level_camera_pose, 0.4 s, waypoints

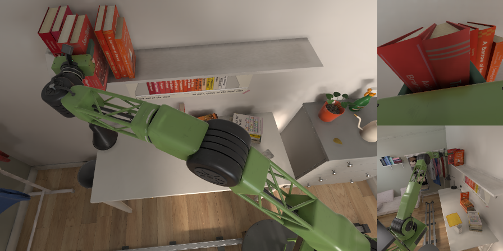R -382 475 608, -9 1 100, 100 0 9, 65. Base. Camera 2093, -1 87 50, 100 2 0
R405619402491501600600500509065 B500500500

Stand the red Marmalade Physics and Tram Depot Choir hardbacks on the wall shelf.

R403622422491500600600500509055
